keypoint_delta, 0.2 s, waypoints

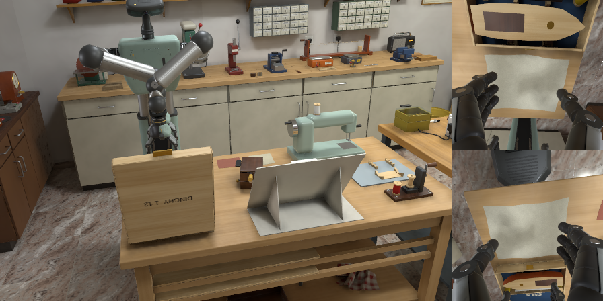R -336 722 1740, 0 100 0, 99 0 17, 100, tips 0 -60 145, 23 58 147, 0 58 147, -23 58 147. L -314 726 1586, 0 100 0, -99 0 -17, 99, tips 0 59 145, 23 -58 147, 0 -57 147, -23 -58 147. Base. Camera 1675, -2 41 91, 100 4 0

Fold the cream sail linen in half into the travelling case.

R500513500496500500505500501t500500500i500500500m500500500r500500500 L500513500496500500505500501t500500500i500500500m500500500r500500500 B500500500
